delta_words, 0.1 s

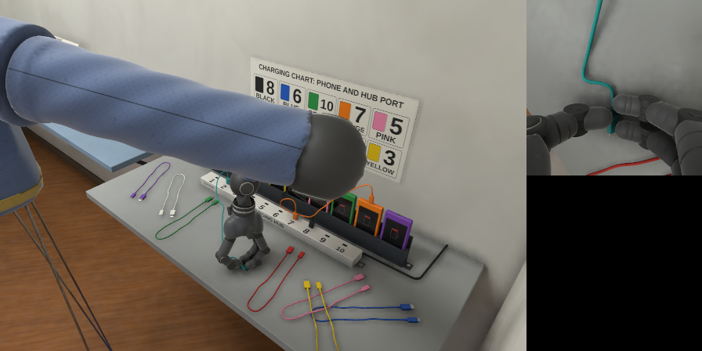R -53 806 778, -4 99 -12, 89 9 45, 1, tips 0 -14 157, 15 7 161, -15 12 160. Base. Camera 1661, 0 54 84, 100 -1 0

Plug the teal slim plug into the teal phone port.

R down 1 open 1t500498501i500505499m500502499
